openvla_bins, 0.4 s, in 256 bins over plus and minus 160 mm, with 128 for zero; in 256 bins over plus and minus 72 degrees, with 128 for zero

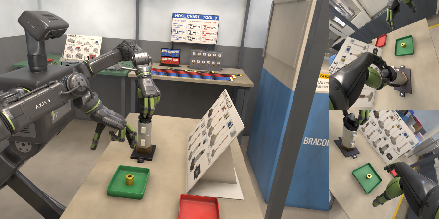R -160 110 819, -6 94 34, 95 -5 29, 96, tips 15 -12 123, 24 105 124, 6 106 125, -10 40 66, -21 39 59. L -79 11 1063, -6 94 35, -43 -34 84, 28, tips 13 -24 124, 24 -67 125, 5 -68 125, -10 -40 59, -21 -40 53. Base. Camera 572, 6 -94 -35

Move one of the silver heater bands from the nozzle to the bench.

128 128 128 128 128 128 255 128 128 128 128 128 128 128 128 128 128 128 128 128 128 128 128 128 128 132 63 104 34 128 128 128 128 128 128 128 128 128 128 127 126 128 127 127 128 128 128
